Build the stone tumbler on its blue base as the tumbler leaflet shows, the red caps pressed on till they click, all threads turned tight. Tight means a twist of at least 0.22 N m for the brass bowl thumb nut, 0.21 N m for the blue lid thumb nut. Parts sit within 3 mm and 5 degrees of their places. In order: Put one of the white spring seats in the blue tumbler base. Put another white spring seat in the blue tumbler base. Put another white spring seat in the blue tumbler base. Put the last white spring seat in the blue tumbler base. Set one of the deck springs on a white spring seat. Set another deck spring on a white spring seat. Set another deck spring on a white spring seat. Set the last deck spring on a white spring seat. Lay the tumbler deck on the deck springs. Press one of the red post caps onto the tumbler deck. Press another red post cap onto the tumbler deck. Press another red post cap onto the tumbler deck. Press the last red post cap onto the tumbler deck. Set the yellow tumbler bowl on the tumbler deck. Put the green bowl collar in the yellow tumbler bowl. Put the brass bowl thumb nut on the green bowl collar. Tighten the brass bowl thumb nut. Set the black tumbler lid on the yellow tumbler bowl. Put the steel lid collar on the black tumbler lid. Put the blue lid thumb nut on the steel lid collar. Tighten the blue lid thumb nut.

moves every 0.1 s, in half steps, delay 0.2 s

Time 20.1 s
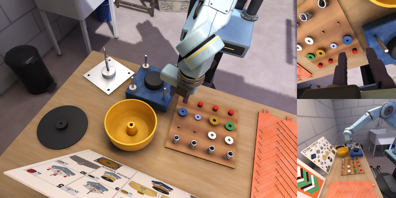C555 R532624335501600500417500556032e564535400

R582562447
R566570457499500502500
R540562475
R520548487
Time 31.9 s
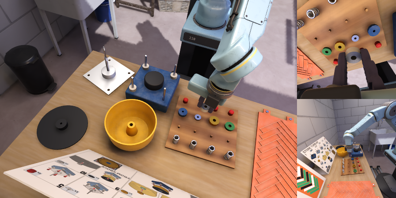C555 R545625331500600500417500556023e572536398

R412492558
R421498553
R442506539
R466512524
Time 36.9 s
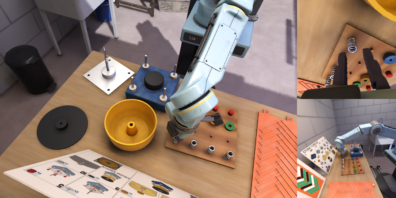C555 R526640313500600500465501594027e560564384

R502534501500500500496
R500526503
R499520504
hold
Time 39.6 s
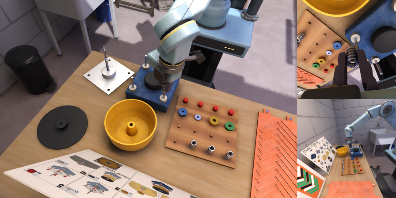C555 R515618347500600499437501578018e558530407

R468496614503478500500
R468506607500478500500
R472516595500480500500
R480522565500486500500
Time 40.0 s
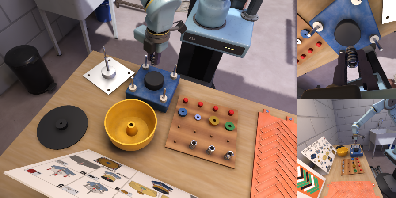C555 R508615372500600500425501566018e555519422

R489526537500492500500
R496516515502496501500
hold
hold
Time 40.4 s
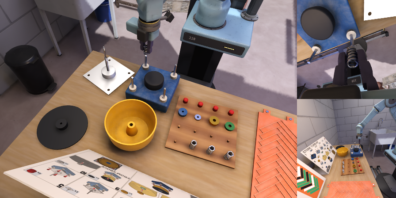C555 R503620387501600499418501557018e550516429

hold
hold
R500504500
R500508500
R500510500
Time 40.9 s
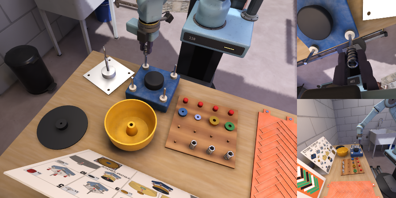C555 R503620387500600500418500557018e550517428

R500512500
R500512500
hold
R501502498
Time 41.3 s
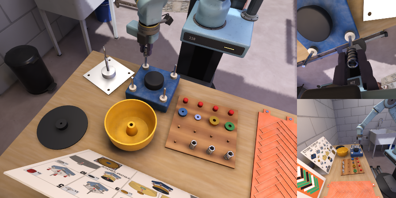C555 R503623387500600500417500556018e550517428

hold
R500500500
hold
R500514500
R500534500
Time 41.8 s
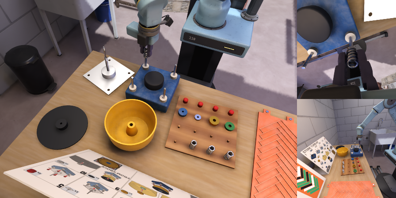C555 R503623387500600500418500557018e549518427

R500544500
R500544500
R500536500
R500526500500500500510
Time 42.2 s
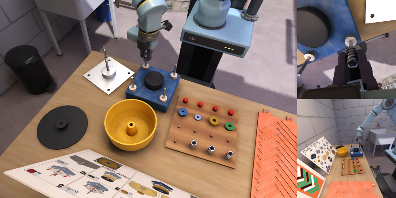C555 R503629387500600500417500556018e547520425

R500512500498500499507
hold
hold
hold
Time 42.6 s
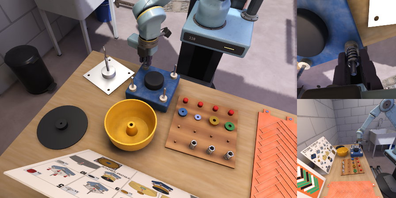C555 R503635387501600499418501557025e545523422

hold
R501482498
R502464497
R504444495
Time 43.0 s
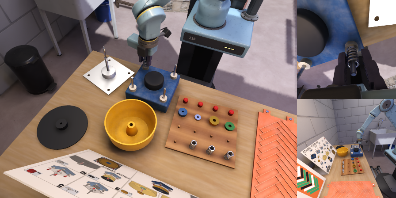C555 R503635387501600499418501557025e545523422

R506438492
R515448471
R526464444
R538478415
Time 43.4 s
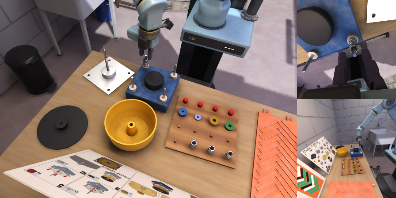C555 R504624386501600499418501557025e549518427

R547488397
R550498389
R551504388502500501503
R550508389
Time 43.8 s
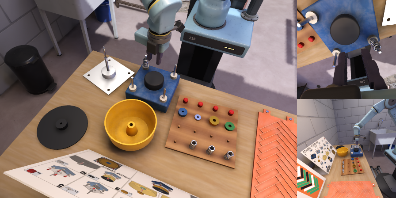C555 R512618369501600499418501557025e555520421

R551514388
R550520389
R552526391
R550534392
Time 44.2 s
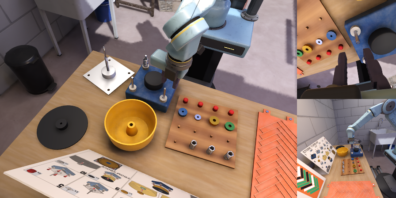C555 R523620345500600500418500557028e560530407

R547540397
R542552406
R536560421
R519554452
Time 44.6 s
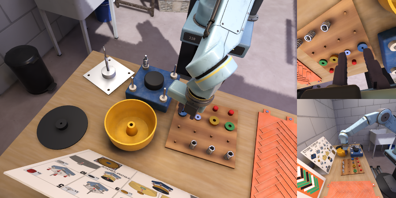C555 R534627322500600501418500557028e564546392

R511544476
R503524492
hold
hold
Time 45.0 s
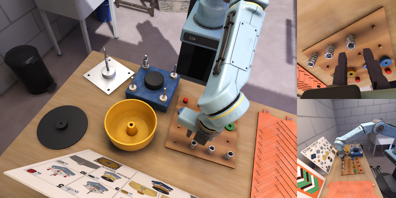C555 R540638310500600500417500556028e565562384

hold
R498500499
R498504499
R500520500
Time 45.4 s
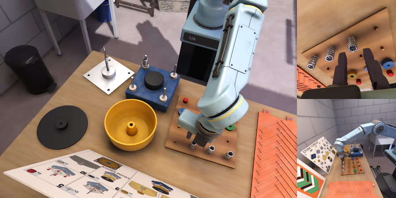C555 R540639310500600500418500557028e565562383

R499536502500500500495
R499542502
R496534502
R498520503
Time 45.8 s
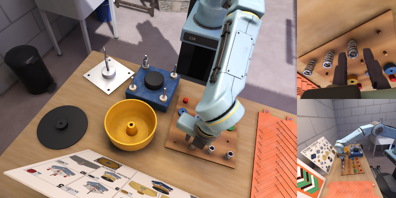C555 R540645310500600500418500557026e565564382

hold
hold
R500498500500500500477
R500500500
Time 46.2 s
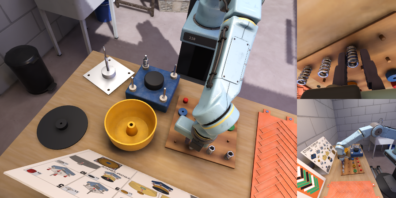C555 R539648310500600500418500557023e564566382

hold
hold
hold
hold
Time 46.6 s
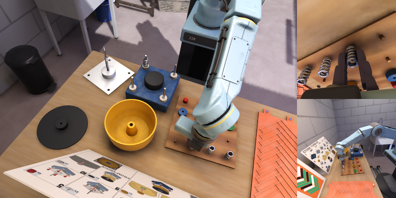C555 R539648310500600500418500557017e564566382

R500480500
R498460503
R485442516
R471434531
R451430551
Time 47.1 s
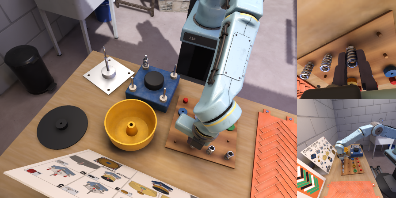C555 R539644311500600500418500557017e565564383

R437438568
R427448578
R425456581
R424464583
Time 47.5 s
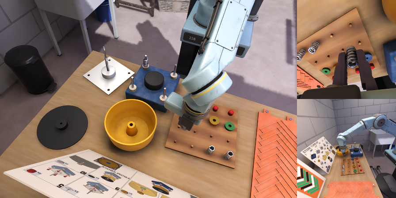C555 R529630321500600500418500557017e560549391

R422470584
R420476587e469462547
R420480587
R424486583
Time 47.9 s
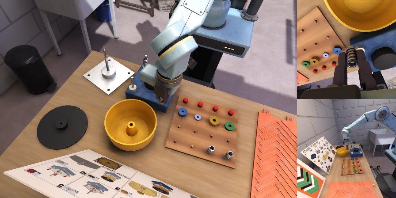C555 R512622339500600500417500556017e552538402

R429494576
R450504555
R469510534
R486508515
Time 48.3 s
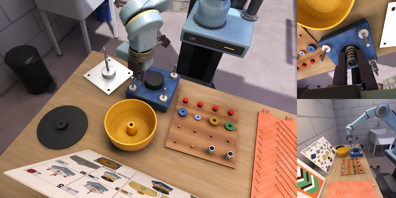C555 R496619356500600500418501557017e545532411

hold
hold
hold
R500502500
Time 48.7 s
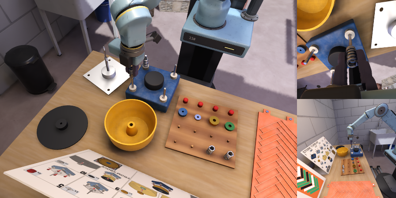C555 R491620361500600500418500557017e542532413

R500506500
R500510500
R500510500
R500510500
R500510500
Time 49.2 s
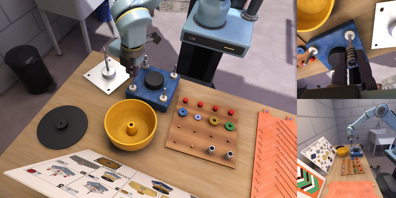C555 R491621361500600500418500557017e542532412

hold
hold
hold
R500518500
